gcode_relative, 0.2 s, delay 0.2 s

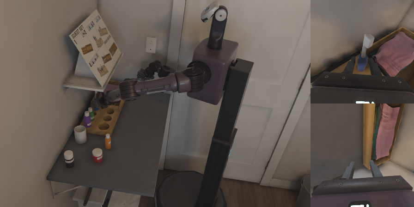R 558 -148 118, 55 4 -83, 78 34 53, 45. L 703 147 79, 74 -29 -61, -37 -93 -1, 41. Base. Camera -232 1370 1160, 32 -75 -57, -90 -44 7

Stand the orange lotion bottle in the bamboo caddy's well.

T2 G91 G1 X-10.3 Y4.3 Z9.8
